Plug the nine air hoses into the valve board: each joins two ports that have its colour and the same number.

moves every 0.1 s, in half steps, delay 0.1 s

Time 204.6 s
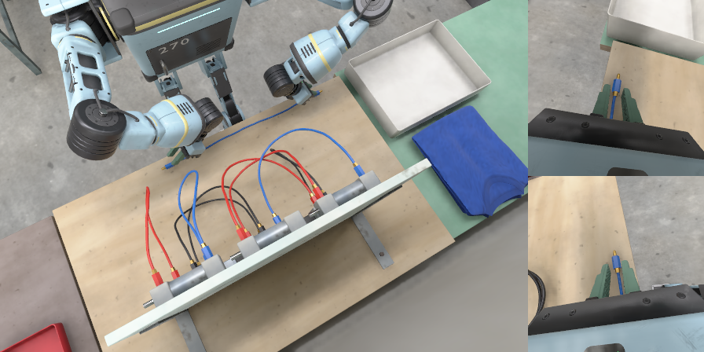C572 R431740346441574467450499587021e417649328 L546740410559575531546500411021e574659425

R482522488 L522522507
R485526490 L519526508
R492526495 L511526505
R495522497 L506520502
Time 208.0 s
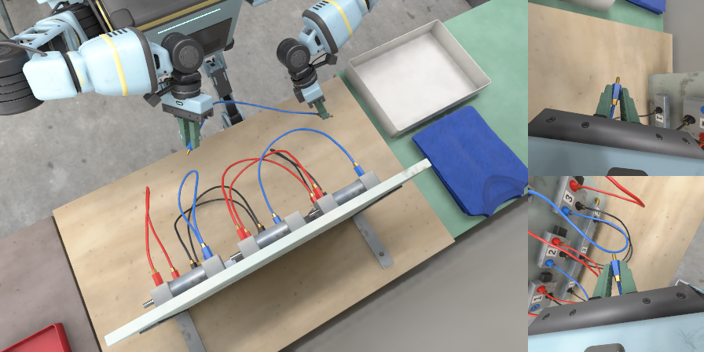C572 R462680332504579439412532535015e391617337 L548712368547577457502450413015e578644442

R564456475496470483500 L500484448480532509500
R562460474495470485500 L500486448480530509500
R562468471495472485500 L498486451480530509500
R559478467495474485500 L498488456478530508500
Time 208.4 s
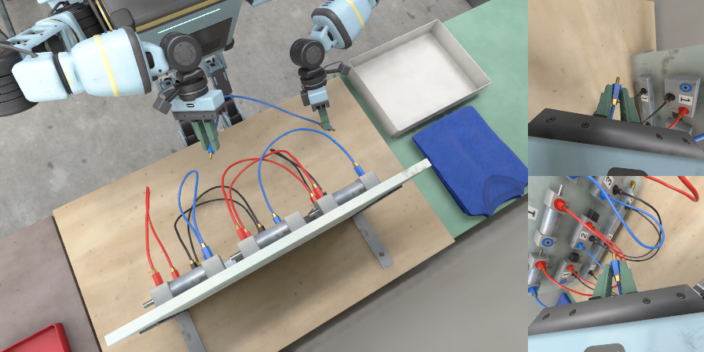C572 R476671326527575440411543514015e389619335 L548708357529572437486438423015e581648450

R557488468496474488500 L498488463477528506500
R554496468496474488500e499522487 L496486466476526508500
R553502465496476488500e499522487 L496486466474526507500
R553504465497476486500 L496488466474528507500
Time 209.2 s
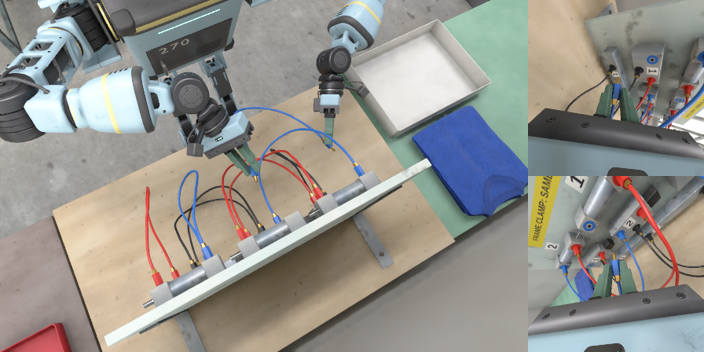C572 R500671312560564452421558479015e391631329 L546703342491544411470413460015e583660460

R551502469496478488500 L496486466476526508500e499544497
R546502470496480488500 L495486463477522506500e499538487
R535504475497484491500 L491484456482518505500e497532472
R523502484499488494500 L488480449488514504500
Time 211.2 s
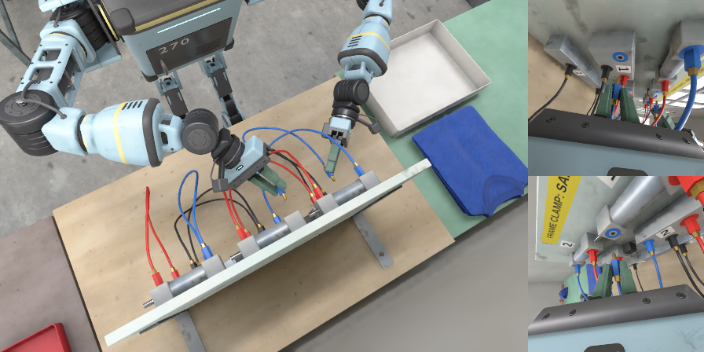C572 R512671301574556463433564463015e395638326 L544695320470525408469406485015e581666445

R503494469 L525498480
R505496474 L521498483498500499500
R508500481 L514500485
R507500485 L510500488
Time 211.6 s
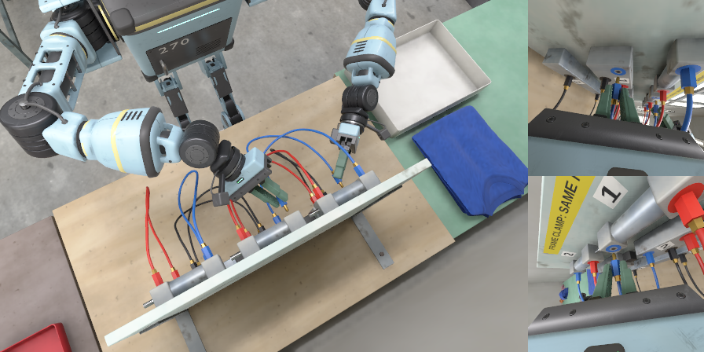C572 R513670295574556463433564463015e396639326 L548695316469524408469406486015e580662441

R506500487 L506498487
R506498487 L506498487
R505498492 L505500489
R504498493 L505498492
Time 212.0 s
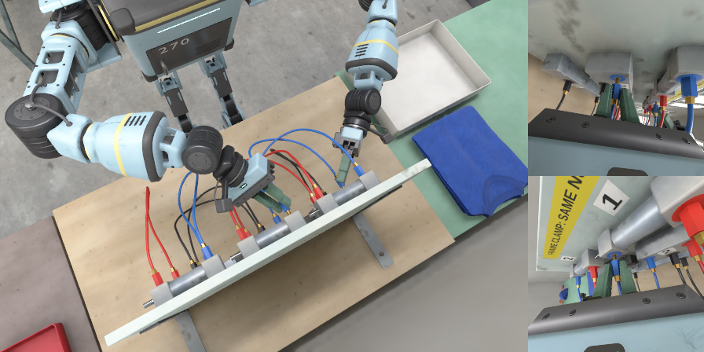C572 R514670293574556464433564463015e398640326 L549695314469524408468406486015e579660438

hold
hold
hold
R504498493 L509498487
L511498479
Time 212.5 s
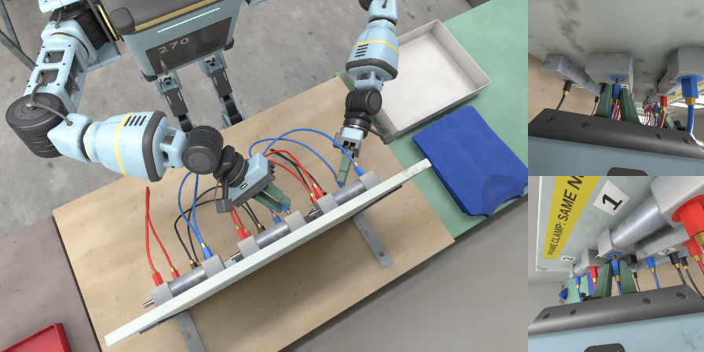C572 R514670293574556464433564463015e398640326 L549696314469525408468406485015e579659438

L514498475
L515498474497496501500
L517498470497494501500
R505498492499498497500 L518498464497492498500
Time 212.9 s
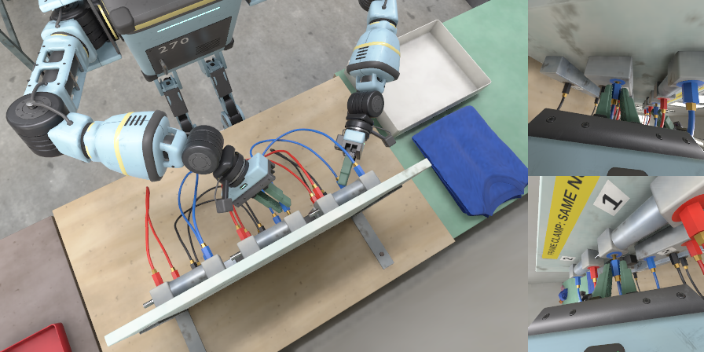C572 R514670293574557463433564463015e398640326 L550696312468524408469406486015e578658436

R509498487 L521498461
R512498482 L523498458498492499500
R515498474498500496500e513496501
R519498467496502495500 L517498466
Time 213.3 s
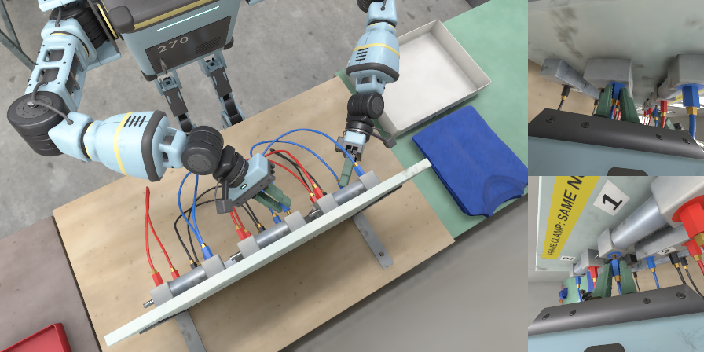C572 R514670293574557464433564463015e399640326 L551696311469525408469406485015e578658434

R522498462 L510498480497496501500
R521498464493502496500 L503498495497498501500
R522498459492504495500 L502498497
R522498459 L500498496
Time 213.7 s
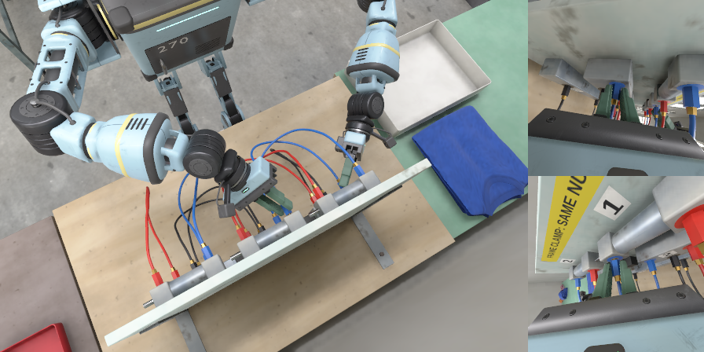C572 R515670291574557464433564463015e401640326 L551696311470525408469406485015e578659435

R519498463 L500498496
R517498466
R508496484496504495500 L500498500499502502500
R497496501498502496500 L498498503
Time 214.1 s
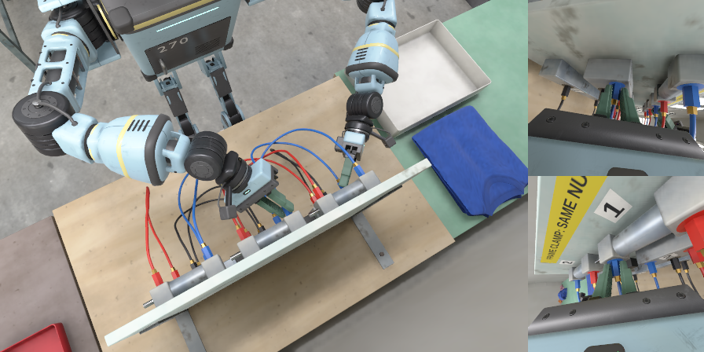C572 R516670291574557464433564463015e400640326 L551696311470525408469406485015e578659436

R497496505
hold
hold
R500496504498500499510 L500498504498500499510
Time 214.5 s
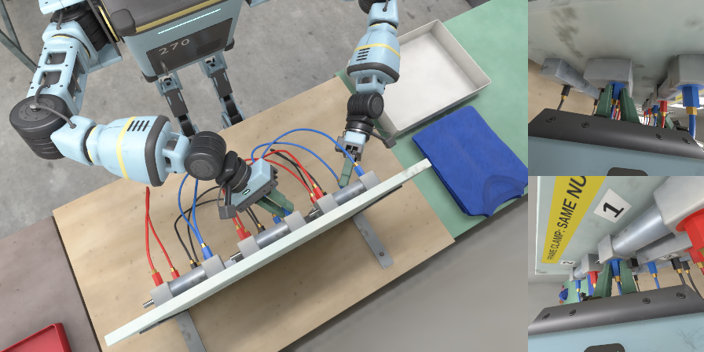C572 R516670291574556464433564463015e399640326 L551696311469524408469406486015e579659436

R497496505500500500509 L500498504498500499509
R497498505500500500500 L501500503500500500500
hold
R498502499 L500500500
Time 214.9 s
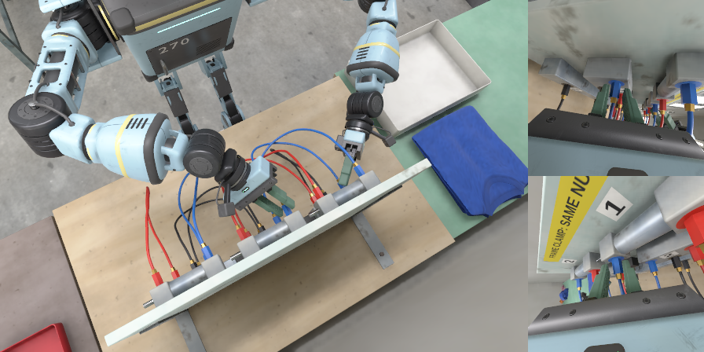C572 R515670292574556464433564462024e399640326 L550695312469524408469406486024e579659437

R494498506 L498498511
R485494516 L496496524
R473488530 L492498542
R467486540 L489498557
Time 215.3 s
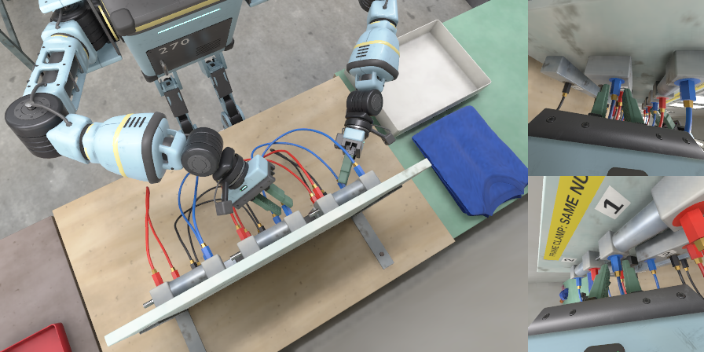C572 R513669294574556464433564462024e395638326 L550695315469524408469406486024e581661442

R467486540 L489502569
R470486535 L490508574
R477486532 L495514573
R480482535e477484506 L503514569
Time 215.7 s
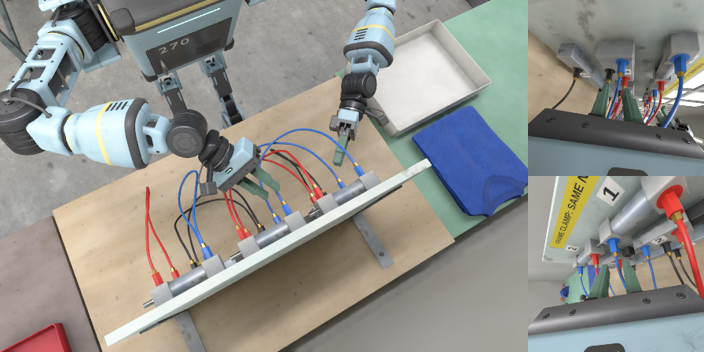C572 R506666302575556464433564463024e388636327 L548696330470524408469406486024e583666458

R476478544e472476510 L510510561
R472472554 L516506556
R471470555 L518502550
R474470552 L515500543
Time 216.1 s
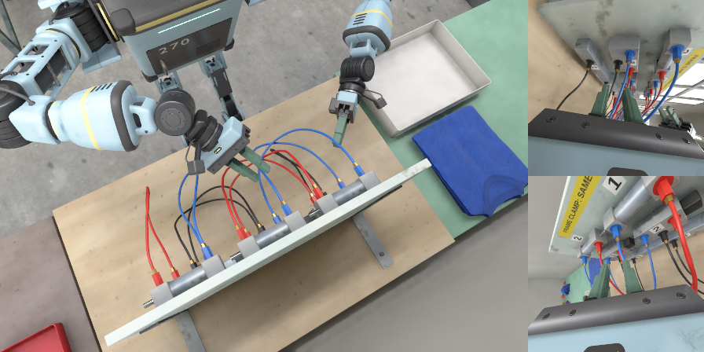C572 R500660312575556463434565462024e382631329 L551698344470524408468406486024e583664470

R481480537 L511500531
R488488523 L509502520
R495494511
hold
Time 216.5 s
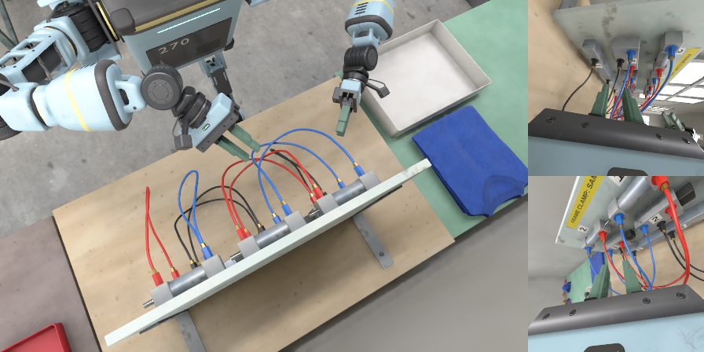C572 R496656320575556464433565463024e379629330 L554698350470524408468406486024e583662475

L500500500501500503500
hold
R500500500 L500500500500500500500
hold
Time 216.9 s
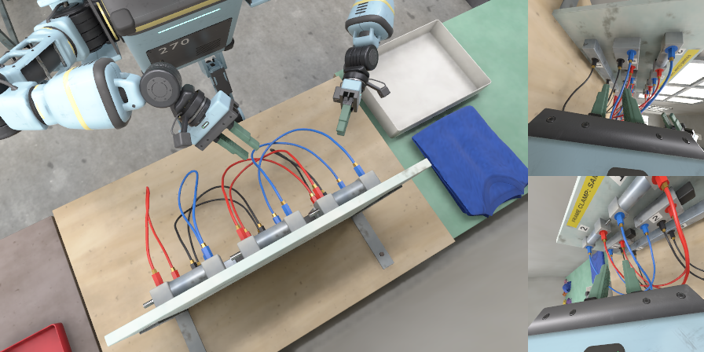C572 R496656320575556464433565463024e379629330 L554698350469524408469406486024e583662475

hold
hold
hold
hold
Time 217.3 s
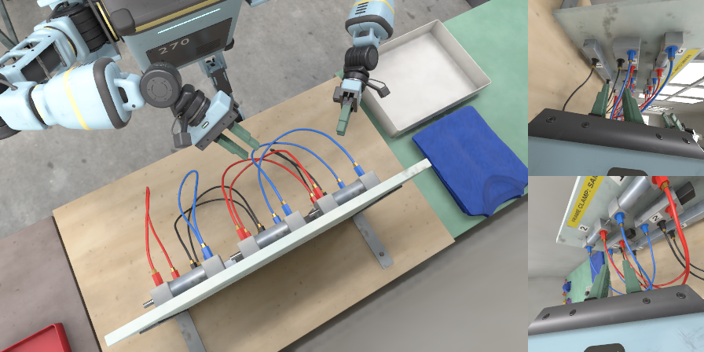C572 R496656320575556464433565463024e379629330 L554698350469524408469406486024e583662475

hold
hold
hold
hold
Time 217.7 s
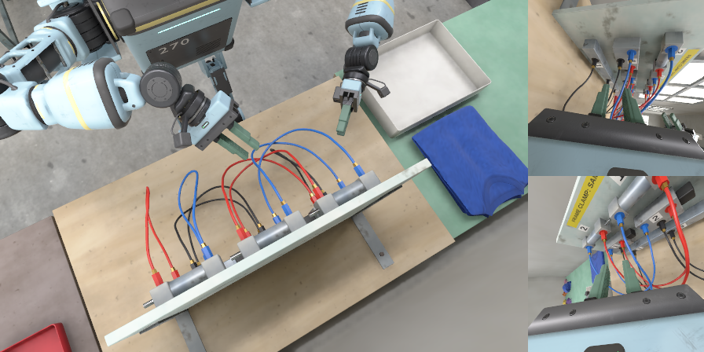C572 R496656320575556464433565463024e379629330 L554698350469524408469406486024e583662475

done
